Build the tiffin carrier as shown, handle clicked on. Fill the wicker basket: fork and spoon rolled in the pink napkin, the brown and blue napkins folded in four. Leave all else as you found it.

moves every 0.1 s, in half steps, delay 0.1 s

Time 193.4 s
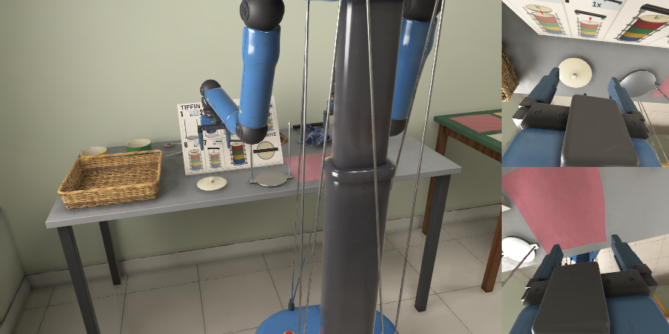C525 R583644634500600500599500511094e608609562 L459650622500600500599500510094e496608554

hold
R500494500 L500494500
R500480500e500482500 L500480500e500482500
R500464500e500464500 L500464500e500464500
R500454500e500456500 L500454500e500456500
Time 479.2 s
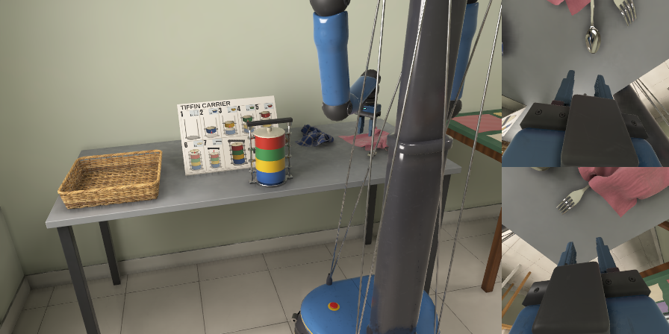C525 R666654667500600500525500597041e662606588 L615654654500600500568500427041e570603588

R499518530500482500500 L528530529500490500500
R499524538500476500500 L537536537500486500500
R498528544500472500500 L542542544500484500500
R498528546500470500500 L546546546502482500500
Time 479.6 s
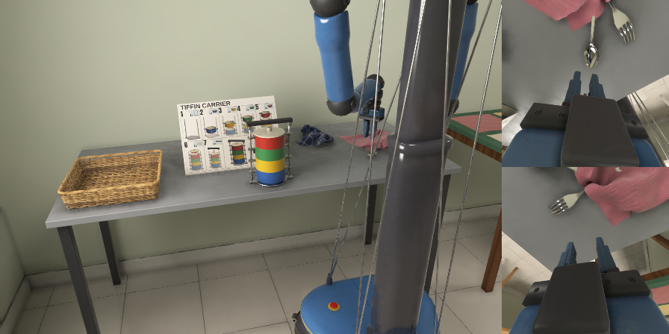C525 R666658673500600500512500599041e662606593 L621660659500600500574500433020e575600595

R498528548500470500500 L546548544502482500500
R498530548502470500500 L543548540500482498500
R498530548502470500500 L528544529500488498500
R498528546500470500500 L513540515
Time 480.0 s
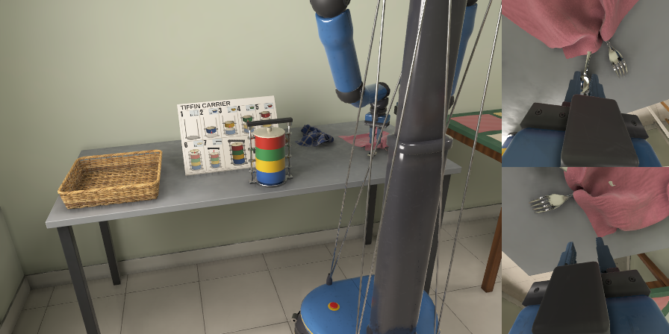C525 R666665683500600500489500599041e663605603 L631670669499600500582500443020e585593607

R498528544500470500500 L505536507502498500500
R498530542502470500500 L502532500
R497534532502478500500 L500524498
R498538520500488500500 L500514500
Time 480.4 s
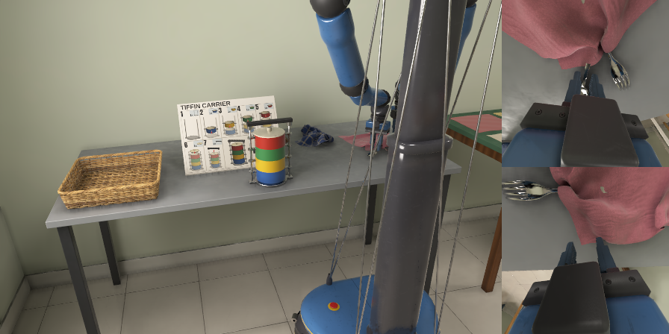C525 R665672694500600500464500593041e663603614 L633680671499600500584501445020e589589612

R499538510 L500508500
R500534504 L498506500
R500524500502500500500
R500512498 L500500500
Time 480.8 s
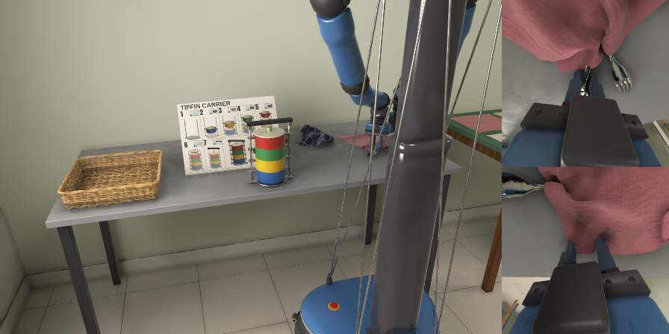C525 R665681696500600499461500592041e663602619 L633681671499600500584501445020e590587613

R500508498
R500506500
R500504500
R500504500
hold
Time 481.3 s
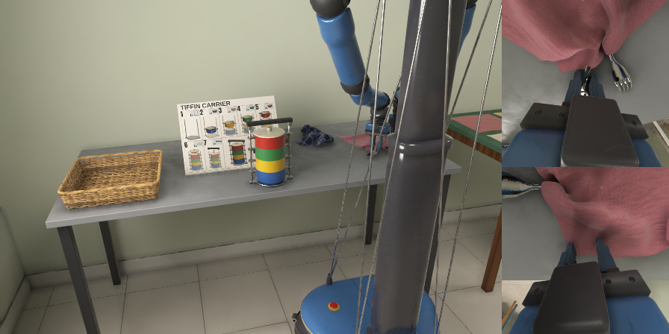C525 R665682696500600500461500592041e663602619 L633681671499600500584501445020e590587614

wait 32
R500504502500500500493 L500500500500500500494
R500504502500500500490 L500500500500500500489
R498504504500500500490
R497504506500500500490 L500500500500500500480
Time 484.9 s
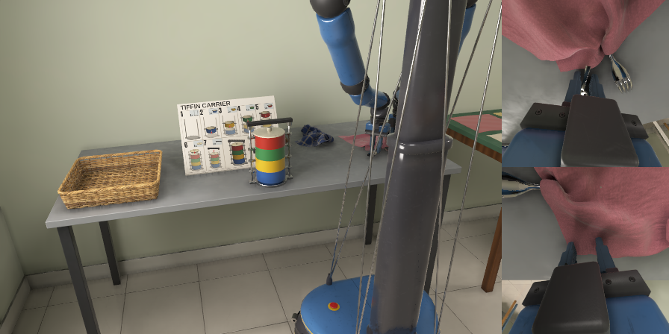C525 R665682696500600500461500592039e663602619 L633681671499600500584501445020e590587613

R497504508500500500490
R495504508500500500490
R495504506500500502492
R495504506500500502490
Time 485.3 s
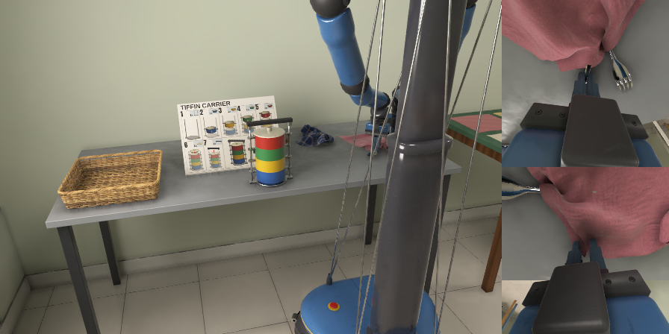C525 R664682698500600500461500592014e663601621 L633681671499600500584501445006e590588613

R497504506
R497504506500500500495
R497504506
R497504506
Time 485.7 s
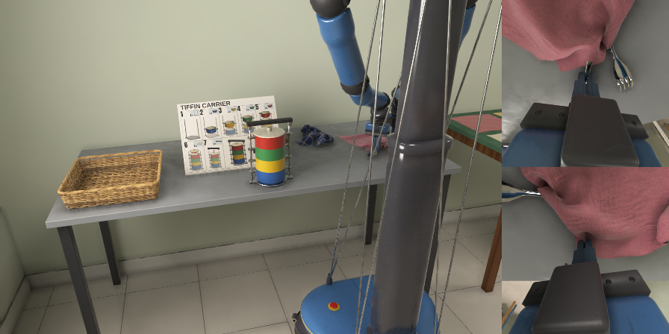C525 R664682699499600500461499592002e663601622 L633681671499600501584501445006e590588613

hold
R498504500
hold
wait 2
R498500498 L498498498
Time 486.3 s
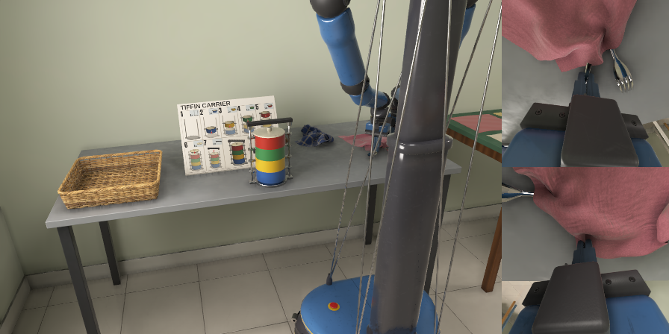C525 R664682700499600501461499592002e663600623 L633681671499600500584501445006e590588613

R498498498 L495496492
R500496500 L489498485
L486498479
L482498472
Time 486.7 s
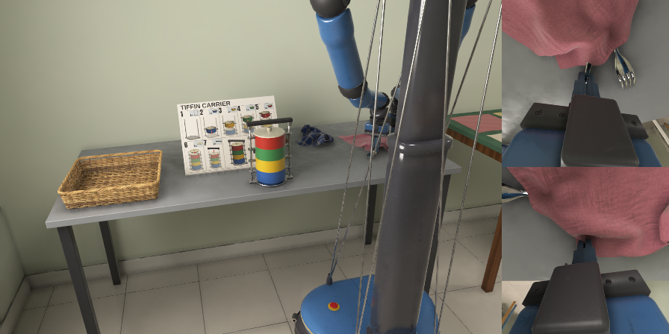C525 R664682700499600500461500592002e663600623 L631681669499600500584501445006e588590610

L482498472
L480500472
L481500470
L482500472
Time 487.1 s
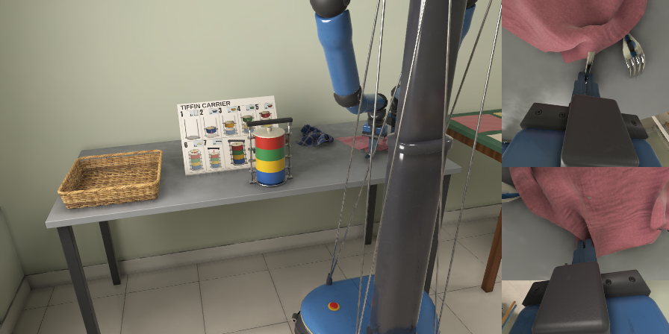C525 R664681700499600500461499592002e663600623 L627681663500600501584501445006e582596603

L484500477
L491500487
L499500494
hold
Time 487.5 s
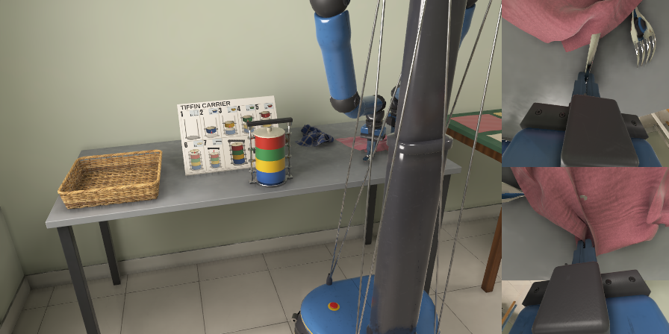C525 R664681700499600500461499592002e663600623 L624681659500600501584501445006e578599598

hold
hold
L496498496
L493498489
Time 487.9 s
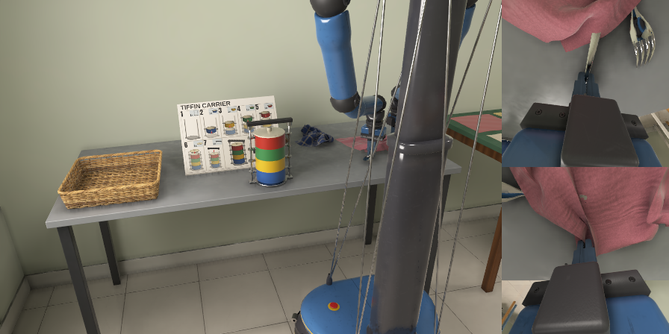C525 R664682700499600500461499592002e663600623 L625681658499600500584501445006e578599597

L489498483
L486498479
L486498479
L486500479
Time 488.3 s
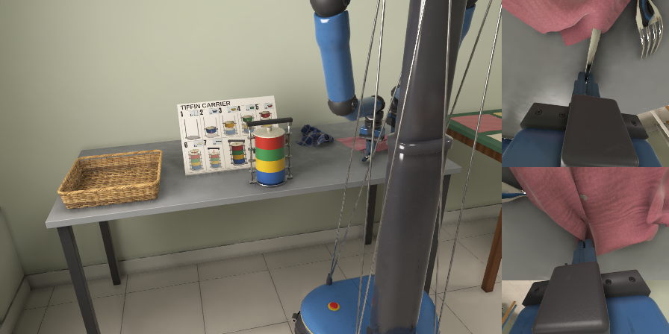C525 R664682700499600500461499592002e663600623 L622680655499600501584501445006e576601594

L486500477
L484498477
L484498477
L484500475498500500500
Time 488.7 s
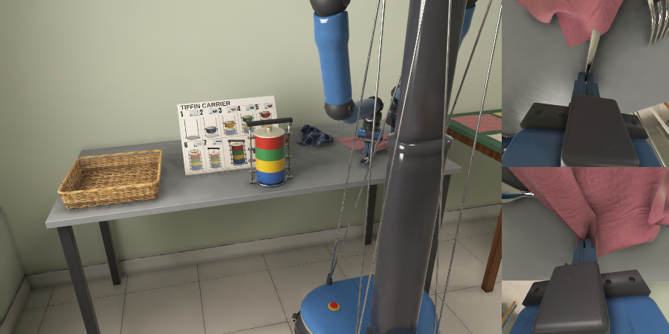C525 R663682699499600500461500592002e663600623 L619680650500600501584501445006e572603589

L482502474
L482502476
L488500481
R500500500 L491500485
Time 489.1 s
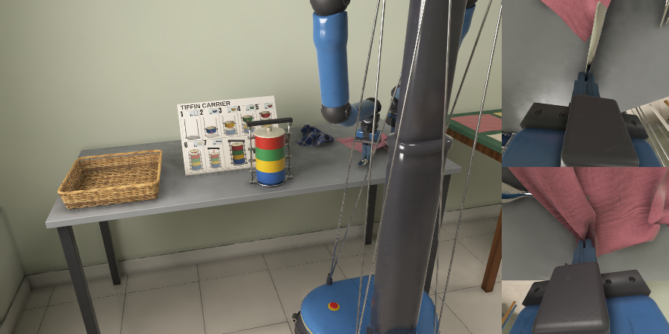C525 R663682700499600500461500592002e663600623 L616680646500600500584500445006e568604584

L493502489
hold
hold
hold
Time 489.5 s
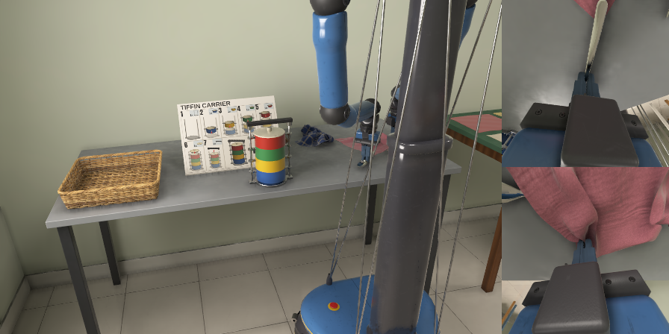C525 R663682700499600500461499592002e663600623 L615680644500600500584500445006e567604582

hold
L497492494
L491484485
L480478478
L470476477500498500500
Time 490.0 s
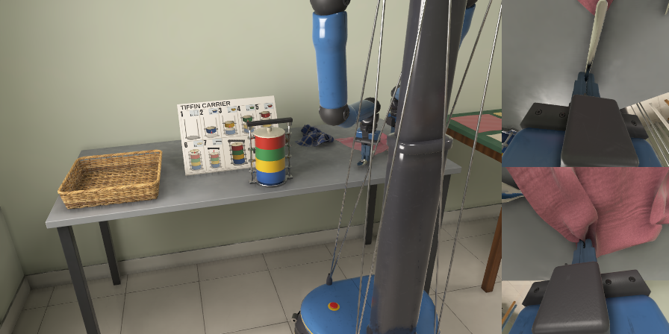C525 R663682700499600500461499592002e663600623 L614679643500600500584500445006e565605581

L455482484500488500500
L443490491500476500500
L432496496500470500500
L426498499500468502500
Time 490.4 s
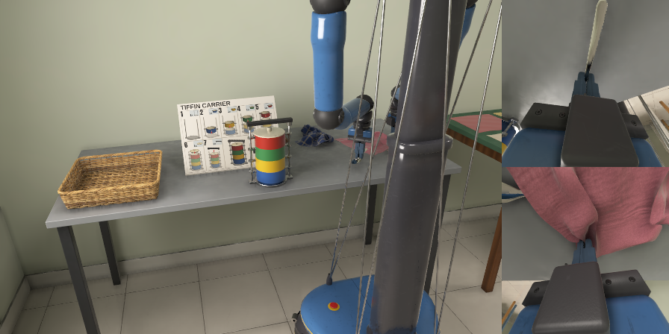C525 R663682700499600500461499592002e663600623 L605675639500600500588500453006e559606574

L424498499500468502500
L424498499500468502500
L424500501500470500500
L424500501500470500500
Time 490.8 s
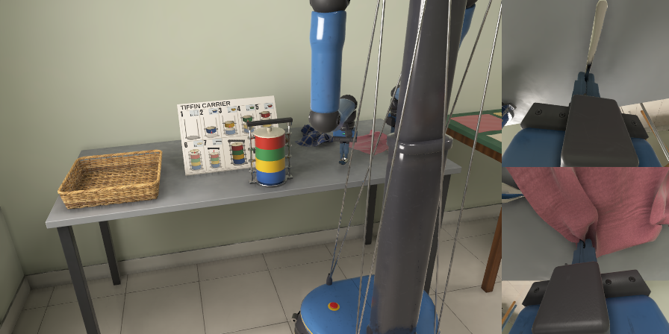C525 R663682700499600500461499592002e663600623 L588674639500600500597500476006e555606567

L424498501502468502500
L426500501502468502500
L436504500500472502500
L450508500500476502500
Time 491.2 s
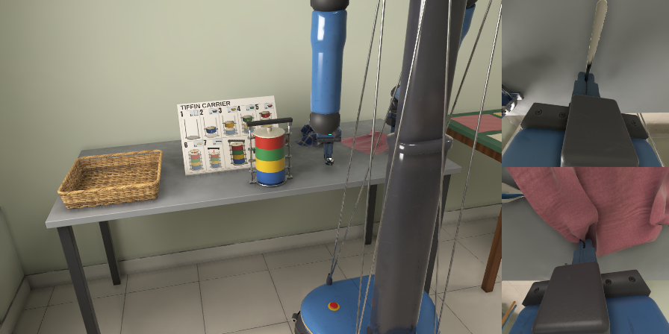C525 R663682700499600500461499592002e663600623 L573674639500600500600500497006e555605561

L468514501500486500500
L482520500
L492522501
L498520500
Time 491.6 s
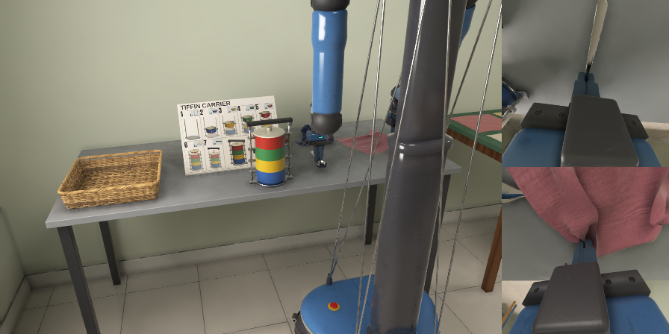C525 R663682700499600500461499592002e663600623 L563678639500600500599500511006e556605561

L500514500
L500510500
hold
hold
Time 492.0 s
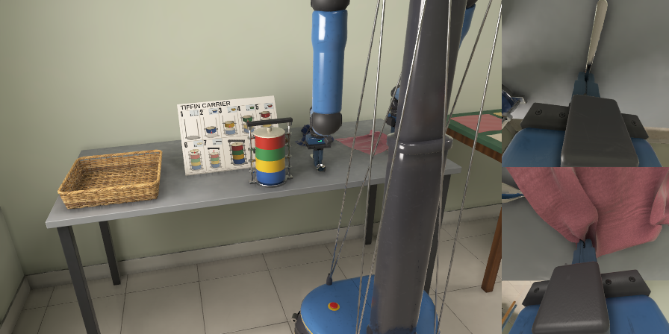C525 R663682700499600500461499592002e663600623 L563681639500600500599500511006e556605561

hold
L500500498500500500514
hold
hold
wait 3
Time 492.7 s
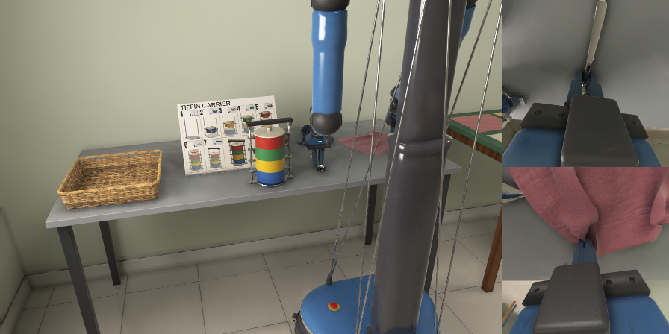C525 R663682700499600500461499592002e663600623 L563681639500600500599500511015e556605561

hold
hold
L502490500
L502474500
L508460503500502500520
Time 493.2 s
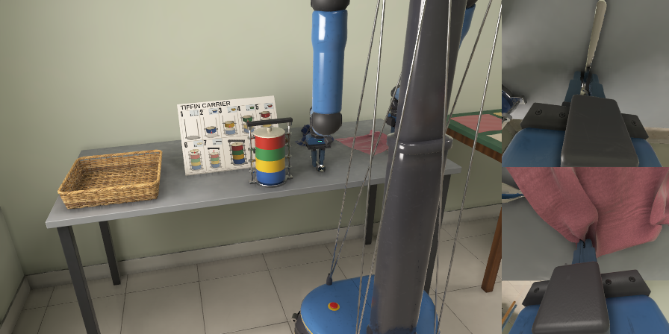C525 R663682700499600500461499592002e663600623 L563681639500600500599500511020e556605561

L517456508500506500500
L535464515500514500500
L550482522500524500500
L560494527500530500500
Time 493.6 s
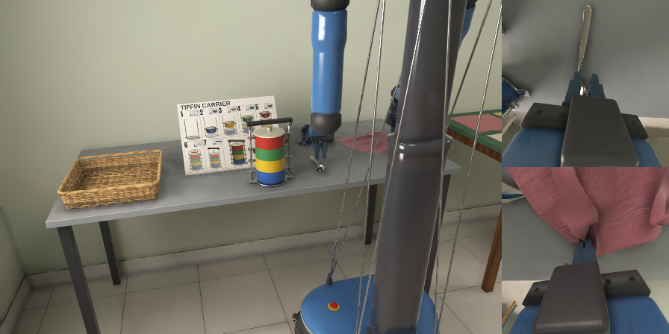C525 R663682700499600500461499592002e663600623 L567672641500600501600500505020e556606562

L566500530498530500500
L568502530498530500500
L568500530500530500500
L568500530500532500500
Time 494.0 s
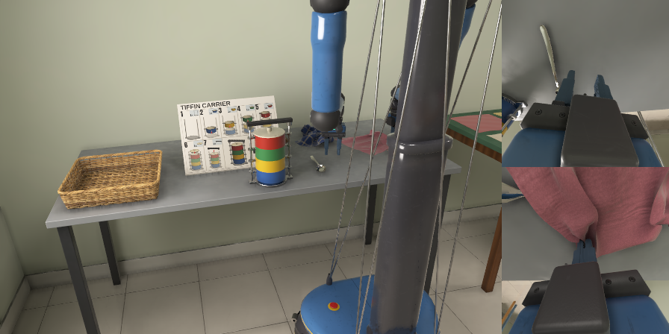C525 R663682700499600500461499592002e663600623 L579672646500600500599500486040e557606572

L568500528500532498500
L568500528500530498500
L566500530500530500500
L566500530500530500500
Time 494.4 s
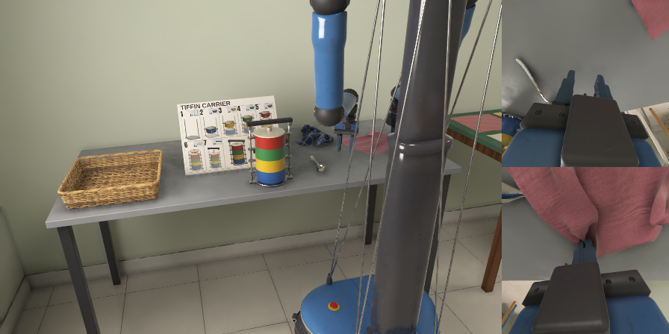C525 R663682700499600500461499592002e663600623 L596672654500600500592500460040e563605582

L568500530500530498500
L568500530500532498500
L568500530500532500500
L566500530500530500500
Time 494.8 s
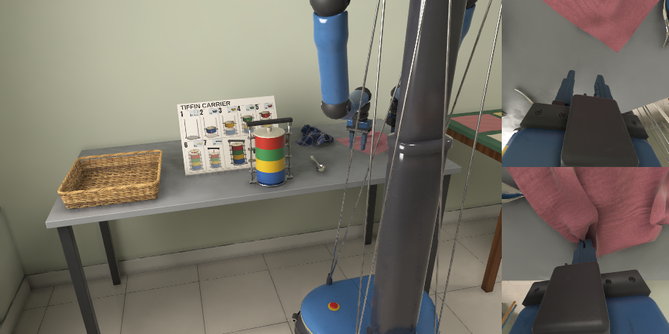C525 R663682700499600500461499592002e663600623 L611672660500600500580500439040e571602593

L564502528500530500500
L556510523500526498500
L541518518500518498500
L523528510500510500500
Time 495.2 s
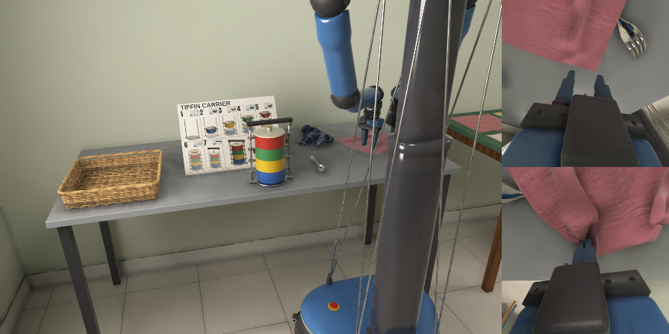C525 R663682700499600500461499592002e663600623 L625673666500600500564500423040e580596603

L510534505
L502530500
L500520500
L500510500
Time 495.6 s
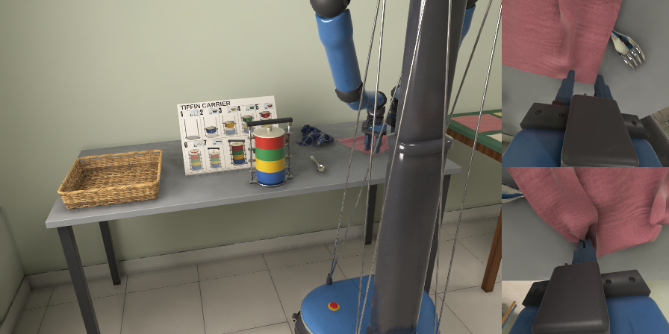C525 R663682700499600500461499592002e663600623 L628680668499600500561500421040e585593608

L500506500
L500506500
hold
hold
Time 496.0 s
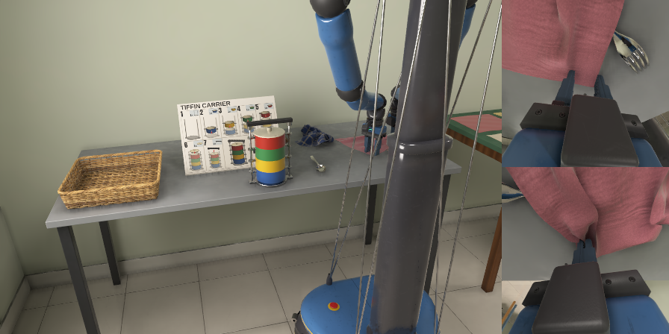C525 R663682700499600500461499592002e663600623 L628682668499600500561500421040e585592609

hold
L498504500500500500494
L496504502500500500490
L496504504500500500490
L493504505500500500490
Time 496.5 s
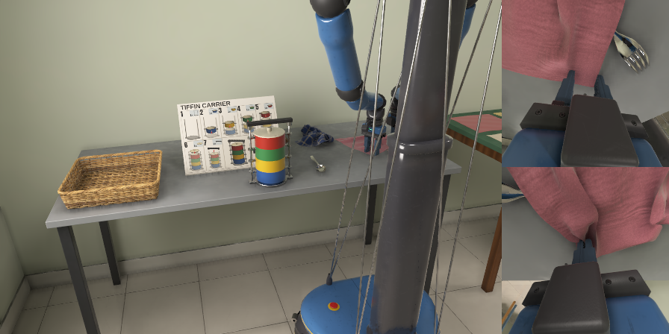C525 R663682700499600500461499592002e663600623 L628682668500600500561500421040e585592609

L493504505500500500490
L493504505500500500490
L493504505500500500490
L493504505500500500490
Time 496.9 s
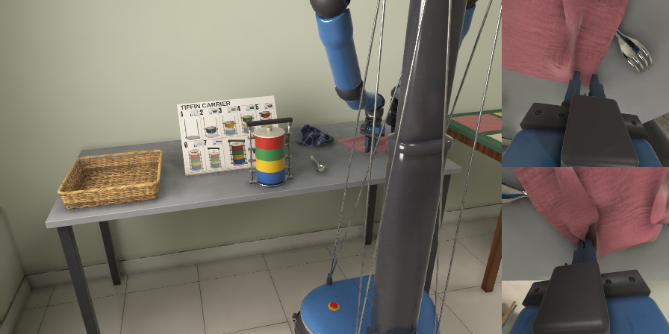C525 R663682700499600500461499592002e663600623 L627682670500600500561500421021e585592609

L493504505500500500490
L493504505500500502494
L493504505500500502494
L494504503
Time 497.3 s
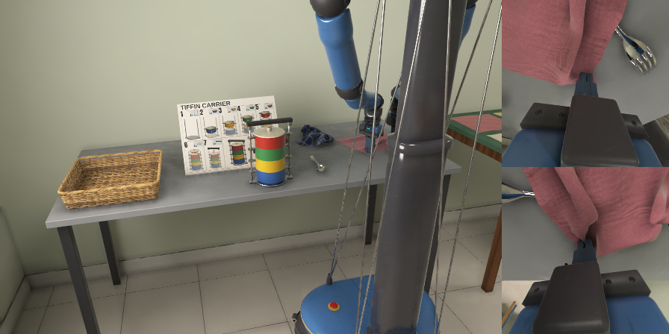C525 R663682700499600500461499592002e663600623 L626682671500600500561500421001e585591611

hold
hold
hold
L498496498
L498486498
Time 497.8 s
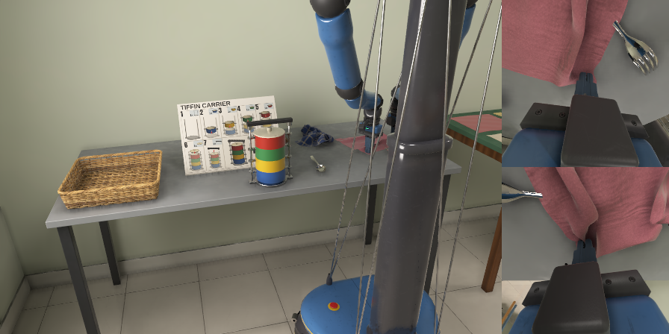C525 R663682700499600500461499592002e663600623 L626682671500600500561500421001e585591611

L498476500
L498472500
L500482500
hold
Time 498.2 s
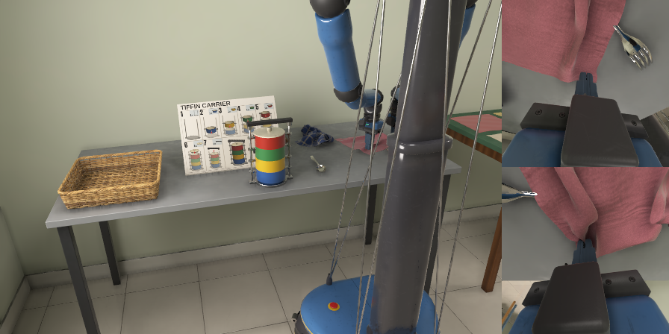C525 R663682700499600500461499592002e663600623 L625677671500600500561500421000e583593609

hold
hold
L500498500500500500540
L500498500500500500540
L500500498500500500540
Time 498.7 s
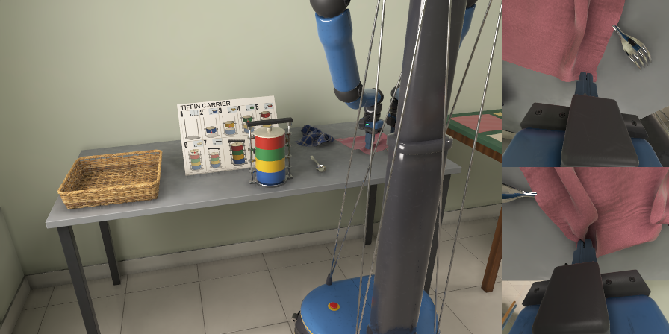C525 R663682700499600500461499592002e663600623 L625677671499600500561500421000e583593609

L500500498500500500540
L500500500500500500540
L500500500500500500527
hold
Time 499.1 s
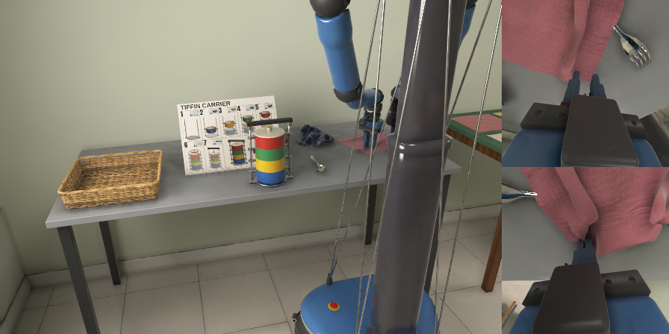C525 R663682700499600500461499592002e663600623 L626677671499600500561500421030e583593609

hold
L498502502
L493510505500498500500
L491514509500496500500
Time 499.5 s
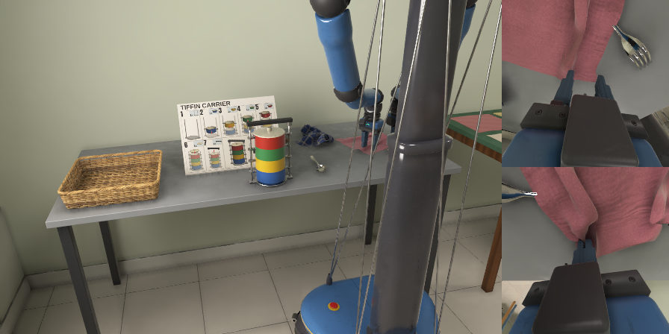C525 R663682700499600500461499592002e663600623 L625677671499600500561500421042e583593609

L491516509
L493514507
L498512504
L500510500
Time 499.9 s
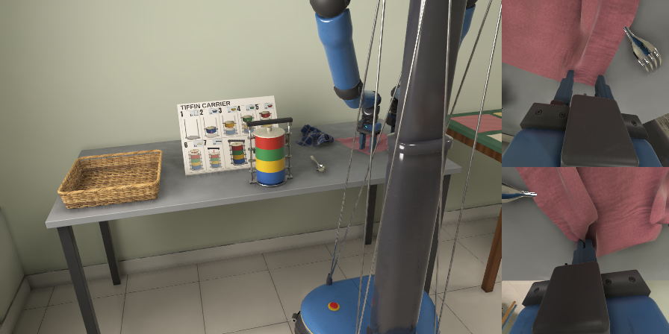C525 R663682700499600500461499592002e663600623 L624681673499600500562500422042e584591611

L500508498
L500504500
hold
hold
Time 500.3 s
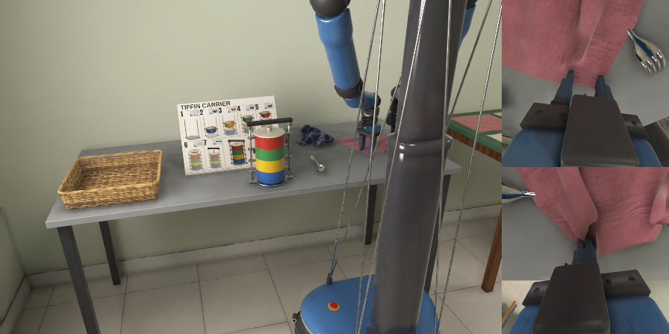C525 R663682700499600500461499592002e663600623 L624682673500600500562500422042e584590612

L498504500500500500493
L498504502500500500490
L496504504500500500490
L493504505
